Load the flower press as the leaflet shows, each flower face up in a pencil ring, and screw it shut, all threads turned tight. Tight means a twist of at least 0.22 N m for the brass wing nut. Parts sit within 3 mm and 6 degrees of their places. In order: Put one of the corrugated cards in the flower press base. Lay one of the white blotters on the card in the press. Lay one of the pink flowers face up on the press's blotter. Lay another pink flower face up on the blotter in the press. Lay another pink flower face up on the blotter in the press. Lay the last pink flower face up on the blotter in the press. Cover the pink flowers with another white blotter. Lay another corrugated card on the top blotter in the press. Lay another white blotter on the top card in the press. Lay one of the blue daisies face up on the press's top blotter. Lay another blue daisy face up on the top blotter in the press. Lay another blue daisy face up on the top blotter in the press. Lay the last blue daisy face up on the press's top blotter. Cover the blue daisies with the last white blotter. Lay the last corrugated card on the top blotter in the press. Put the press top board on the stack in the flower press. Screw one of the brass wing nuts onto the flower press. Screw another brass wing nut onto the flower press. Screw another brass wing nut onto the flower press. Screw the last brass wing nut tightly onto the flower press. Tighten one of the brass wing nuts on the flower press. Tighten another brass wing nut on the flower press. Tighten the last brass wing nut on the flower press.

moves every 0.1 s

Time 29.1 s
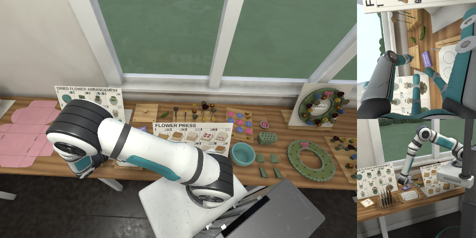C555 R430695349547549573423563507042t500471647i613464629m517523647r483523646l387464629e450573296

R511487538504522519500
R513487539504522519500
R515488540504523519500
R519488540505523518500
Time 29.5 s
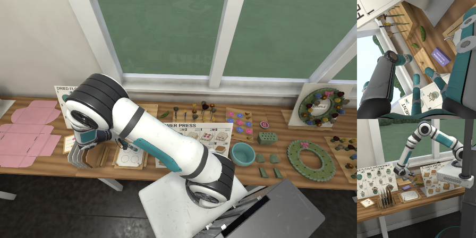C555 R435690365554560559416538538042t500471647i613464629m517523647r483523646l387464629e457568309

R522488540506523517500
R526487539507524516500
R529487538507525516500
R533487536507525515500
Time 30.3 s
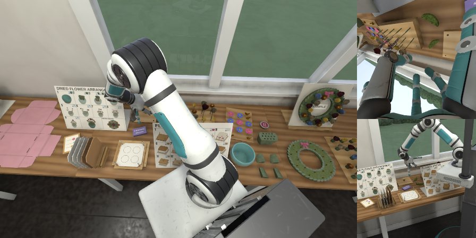C555 R462679398555578529465490593042t500471647i613464629m517523647r483523646l387464629e479559327

R548487525508527511500
R549487522508527510500
R551488519507527509500
R553488516507527508500
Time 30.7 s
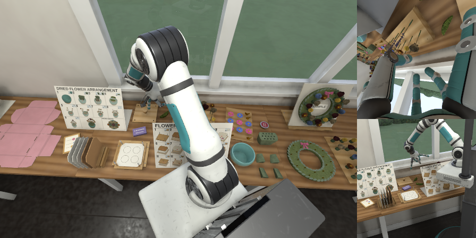C555 R483675407552584516508476597042t500471647i613464629m517523647r483523646l387464629e491555332

R554488514507528508500
R555489511507528508500
R556490508507528507500
R556491505507528506500
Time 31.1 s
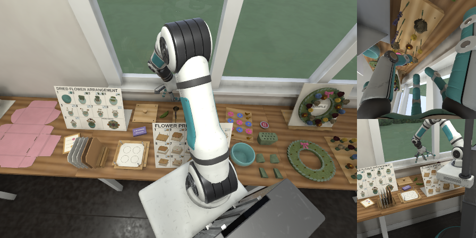C555 R503671412547588506545471584042t500471647i613464629m517523647r483523646l387464629e504551334

R556491503507528506500
R556492501507529505500
R556493498507529505500
R555495497506528505500
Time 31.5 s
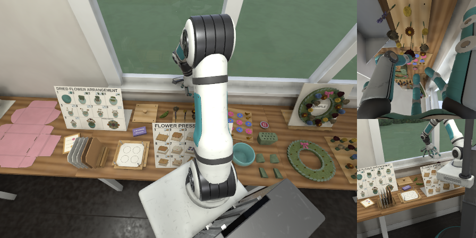C555 R530667413538592496582469549042t500471647i613464629m517523647r483523646l387464629e516549334

R555496495506528505500
R554498494506529504500
R554499492506529504500
R553502491506529504500
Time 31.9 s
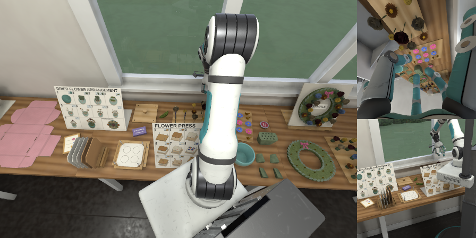C555 R553667410527596490596473507042t500471647i613464629m517523647r483523646l387464629e528549333

R553504491507529504500
R553508491507529504500
R553511491506528504500
R552517491506528503500
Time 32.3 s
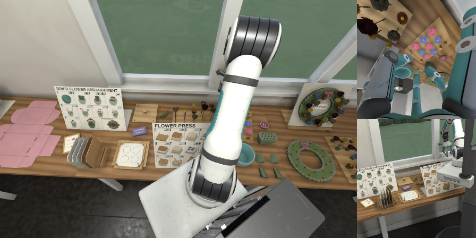C555 R575671407516598489591481463042t500471647i613464629m517523647r483523646l387464629e539551334

R551523492506529503500
R550533494507529504500
R547542495507528504500
R540552497506525503500
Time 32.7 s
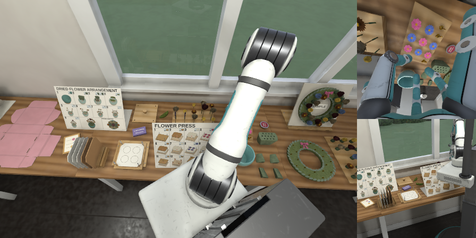C555 R597685404506600493567491426042t500471647i613464629m517523647r483523646l387464629e554560338

R532559500505522502500
R521564501505518502500
R511564502504514502500
R503556501503510501500
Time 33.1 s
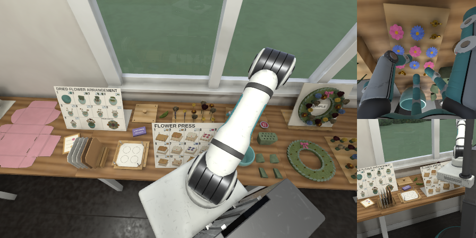C555 R607708405501600498545498411042t500471647i613464629m517523647r483523646l387464629e566578345

R498543501503506500500
R497523500502503500500
R498507499
hold
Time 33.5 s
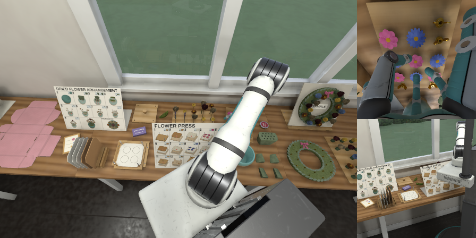C555 R607724405500600500537500407042t500471647i613464629m517523647r483523646l387464629e568586348

hold
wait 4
R499499499
R498499499
hold
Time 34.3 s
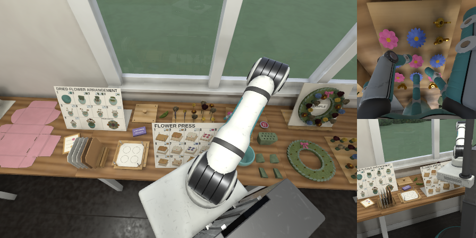C555 R606724405500600500537500407042t500471647i613464629m517523647r483523646l387464629e568586348

hold
hold
R498505498
R497510496
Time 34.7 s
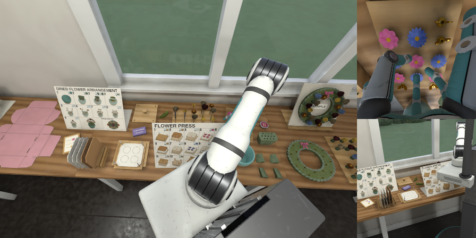C555 R606726405500600500537500407042t500471647i613464629m517523647r483523646l387464629e568586349

R497512496
R498510498
R499507499
hold
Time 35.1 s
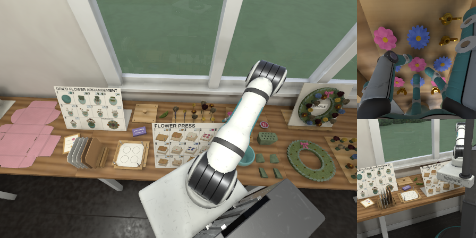C555 R605730404500600500537500407042t500471647i613464629m517523647r483523646l387464629e568589350

hold
hold
R500499499t500504500m498497500r502498500
R500500499t500507500m496494500r504495500
Rt500510500m496494500r506492500
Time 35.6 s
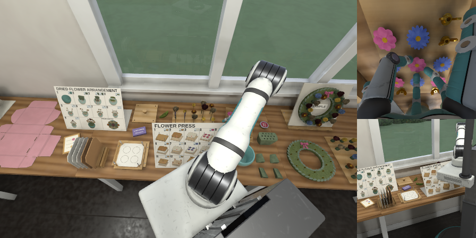C555 R605730404500600500537500407033t500476647i613464629m515520647r485521647l387464629e569589350

Rt500505500m497496500r503496500
Rt500505500m496495500r503496500
R499500499t500503499i499500501m498498499r501498499l500500501
Rt500506497i496501504m497496497r503496497l503501503
